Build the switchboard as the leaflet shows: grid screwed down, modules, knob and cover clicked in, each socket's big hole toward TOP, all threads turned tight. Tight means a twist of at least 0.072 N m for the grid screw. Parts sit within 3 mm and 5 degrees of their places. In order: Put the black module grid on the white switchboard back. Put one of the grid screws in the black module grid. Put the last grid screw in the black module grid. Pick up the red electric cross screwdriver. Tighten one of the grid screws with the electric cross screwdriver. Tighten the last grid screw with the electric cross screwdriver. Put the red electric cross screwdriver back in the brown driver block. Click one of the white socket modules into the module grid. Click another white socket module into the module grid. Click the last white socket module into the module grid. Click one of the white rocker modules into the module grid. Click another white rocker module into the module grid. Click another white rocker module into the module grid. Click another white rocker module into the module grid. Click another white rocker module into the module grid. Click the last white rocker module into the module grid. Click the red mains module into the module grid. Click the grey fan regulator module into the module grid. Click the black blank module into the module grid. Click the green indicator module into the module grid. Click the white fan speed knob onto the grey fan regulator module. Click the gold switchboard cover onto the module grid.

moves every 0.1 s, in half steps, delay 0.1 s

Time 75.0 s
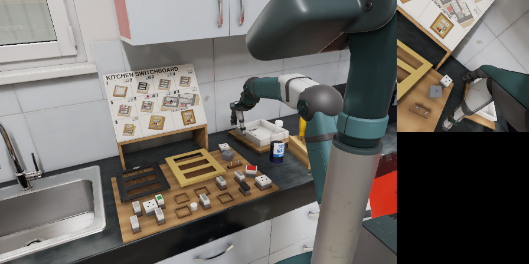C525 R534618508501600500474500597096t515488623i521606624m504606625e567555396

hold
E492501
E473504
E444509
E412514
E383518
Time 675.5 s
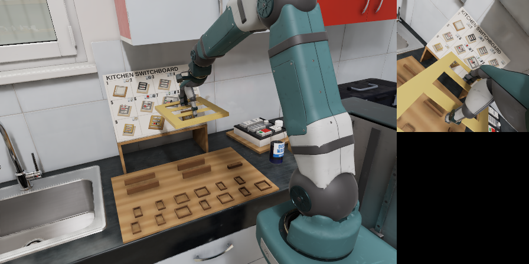C525 R484581475500600500457500590085t515497624i521596625m504597625e536499376

B480500500
B472500500
B464500500
B457500500
B451500501
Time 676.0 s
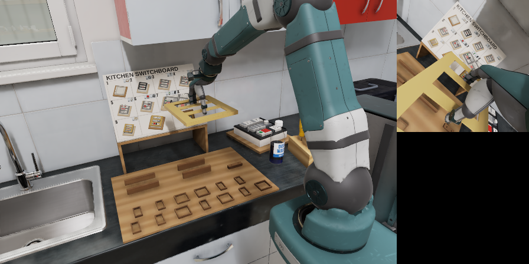C525 R495581480500600500457500590085t515497624i521596625m504597625e547499380

B445500501
B440500501
B435500500
B431500501
B429500501
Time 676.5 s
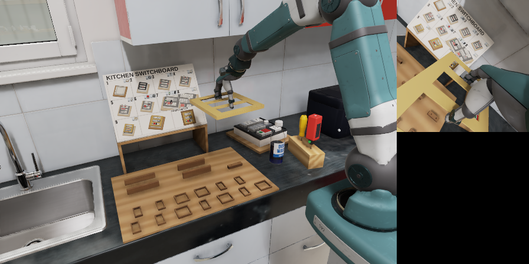C525 R522581492500600500456500590085t515497624i521596625m504597625e574499392

B428500501
B427500500
B426500501
B427500501
B429500501
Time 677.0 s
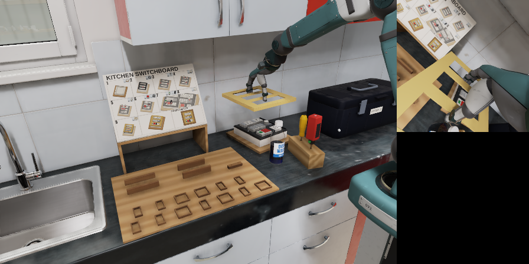C525 R556581507500600500456500590085t515497624i521596625m504597625e609499408

B432500501
B435500501
B440500500
B445500500
B451500500
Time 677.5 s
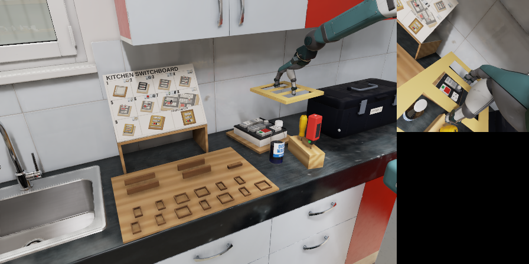C525 R588581521500600500456500590085t515497624i521596625m504597625e641499422

B457500501
B465500501
B472500500
B480500500
B488500500
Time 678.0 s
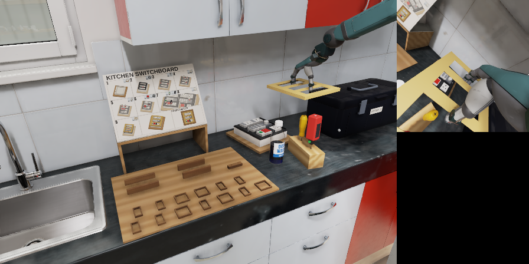C525 R608581530500600500456500590085t515497624i521596625m504597625e660499431

hold
hold
hold
hold
R488506518
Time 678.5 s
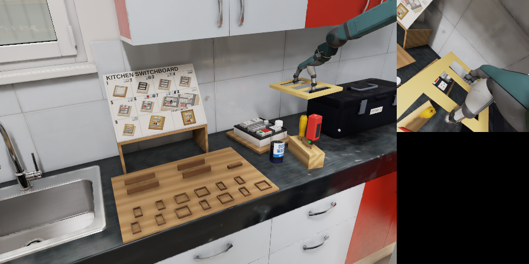C525 R610581531500600500456500590085t515497624i521596625m504597625e663499432

R472516539500498500500
R455538559
R447554568500498500500
R446566570500498500500
R446572570502498501500
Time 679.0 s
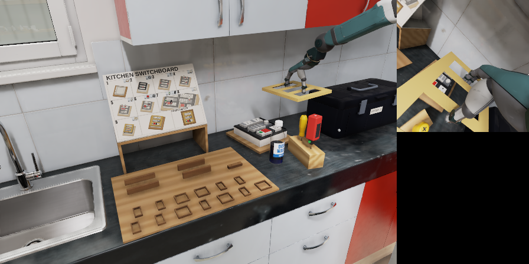C525 R602588542500600499455501589085t515497624i521596625m504597625e656506444

R445578567502498501500
R447580565502498501500
R448580564502498501500
R450578563502498501500
R450578563502498501500
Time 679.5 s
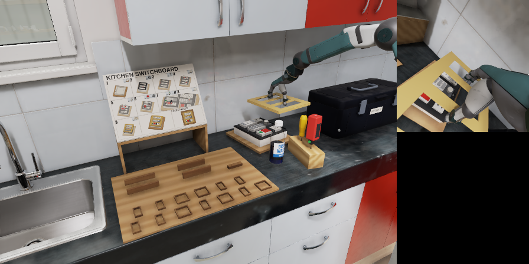C525 R588608559500600499453501588085t515497624i521596625m504597625e645527463

R453574560
R460560548
R472540534
R486520517
hold
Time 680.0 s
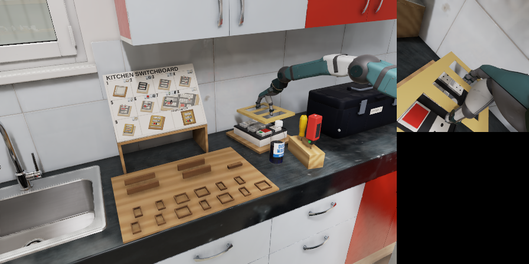C525 R577625573500600498452502588085t515497624i521596625m504597625e637555474

hold
hold
hold
hold
hold
R492514494500498500500
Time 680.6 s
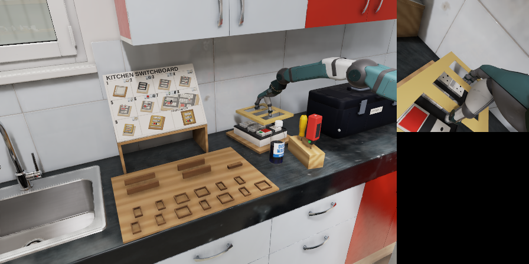C525 R577626574500600499452501588085t515497624i521596625m504597625e637557475

R481530489
R476546486500496500500
R477550487
R487546491
R495532497500500500500
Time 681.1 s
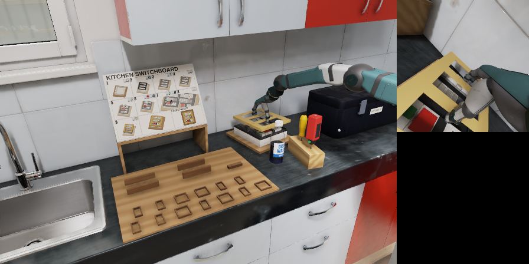C525 R572635571500600499450501586085t515497624i521596625m504597625e635562475

R498518499
hold
hold
hold
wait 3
R499498497
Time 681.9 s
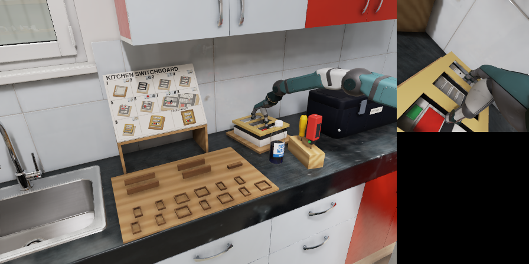C525 R572639571499600499450501586085t515497624i521596625m504597625e634565475

R499498497500500500500
hold
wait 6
R498502499t500505501i500496501m500499500
Rt501500500i500499500m500499500
R500502500t500498500i500502500m500502500
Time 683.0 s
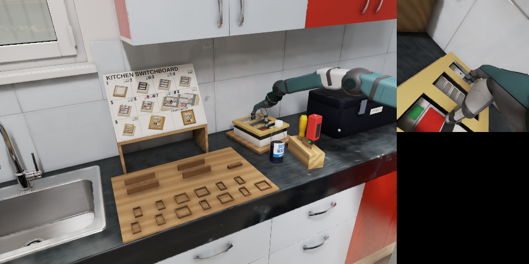C525 R571640570499600499450501586086t515496624i521597625m504597625e634564475

R501498498t500496500i500504500m500505500
R501494498i500505500m500505500
R500492500t500497500i500503500m500502500
Rt500499500
hold
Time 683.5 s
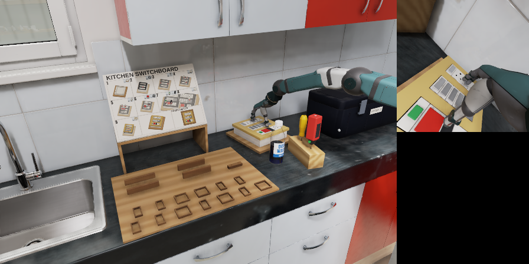C525 R571639570499600499450501586096t515491624i521602625m504602625e634564475

Rt500501500i500499500
hold
Rt500507500i500493500m500494500
Rt500513500i500487500m500488500
Rt500513500i500488500m500488500
Rt500512500i500488500m500488500
Rt500505500i500497500m500498500
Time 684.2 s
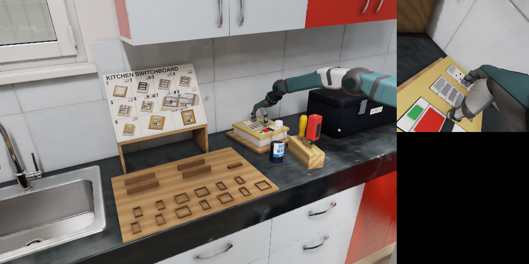C525 R571639570499600499450501586069t516505624i521588625m504590625e634564475

R500502500t500519499i500488500m500494500
Rt500504500i500498500m500499500
Rt501519498i500487499m500492499
R501500498t500495500i500502500m500497500
R501500498502500501500
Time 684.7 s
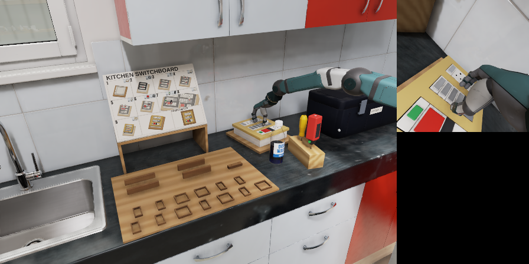C525 R571639571499600499450501586043t516521624i521576625m504582625e634564475

R500502500
R500504500i500502500
R500510500
R500516500
R500522500
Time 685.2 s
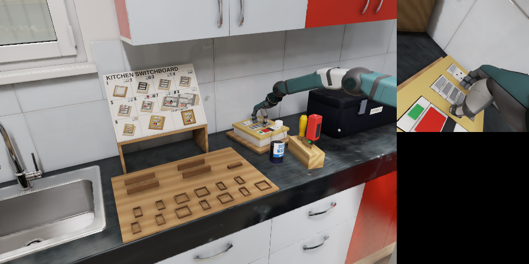C525 R572641570499600500450500586054t515513624i521581625m504582625e634564475

R500524500
R501530498
R501532498
Rt500500501
Rm499501501
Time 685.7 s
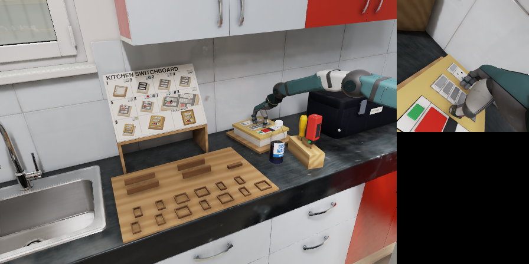C525 R571642571498600500450499586054t515512624i521581625m504581625e634566475

hold
R501528498
R501512498
R501492498
R501464498
R503436495
